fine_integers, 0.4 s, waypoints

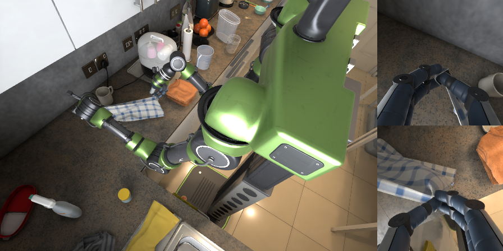R 506 -53 1134, 21 0 -98, -39 -92 -8, 0, tips 0 -6 144, 12 0 145, -12 4 147. L 757 245 1133, 67 20 -71, 34 -94 5, 0, tips 0 3 144, 12 -5 147, -12 -4 145. Base. Camera 63 467 1903, 23 -49 -84, -84 -53 9
50647,-5344,113401,-30230,6238,-3195,0,0,-644,14414,1151,39,14503,-1152,409,14681,75714,24539,113295,-27840,-5215,-11516,0,0,325,14427,1152,-542,14709,-1151,-371,14547,0,0,0

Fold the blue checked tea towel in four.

46990,-2369,109469,-30318,5730,-3362,10,0,1982,12749,1151,-1800,13374,-1152,-1980,13304,72204,27561,109422,-28048,-4790,-10459,0,0,-2354,12632,1151,1806,13399,-1151,1693,13395,-15,0,1
